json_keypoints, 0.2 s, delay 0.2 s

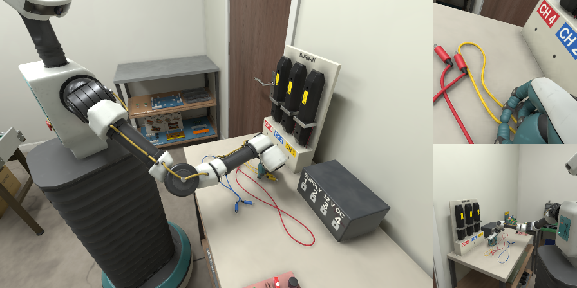R 468 -468 -4, -7 17 -98, 89 45 1, 0, tips 18 36 106, 21 51 108, 7 45 63, -10 43 56, -22 42 51. Base. Camera -114 -837 660, 54 60 -59, 72 -69 -3
{"arm": {"points": [477.1, -487.8, 114.4, 459.4, -472.5, -3.7, 477.3, -463.5, -3.5], "thumb": [17.9, 36.4, 106.4], "index": [20.5, 50.7, 108.0], "middle": [6.5, 44.8, 62.8], "ring": [-10.1, 43.3, 55.7], "little": [-21.9, 41.8, 50.7]}, "base": [0.0, 0.0, 0.000]}

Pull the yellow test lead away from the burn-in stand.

{"arm": {"points": [471.9, -498.5, 113.4, 452.1, -485.6, -4.6, 468.6, -474.3, -4.5], "thumb": [18.6, 42.9, 103.1], "index": [20.3, 44.5, 104.5], "middle": [6.5, 44.5, 63.5], "ring": [-10.3, 43.6, 55.5], "little": [-21.5, 41.8, 50.6]}, "base": [-0.1, -0.1, 0.000]}
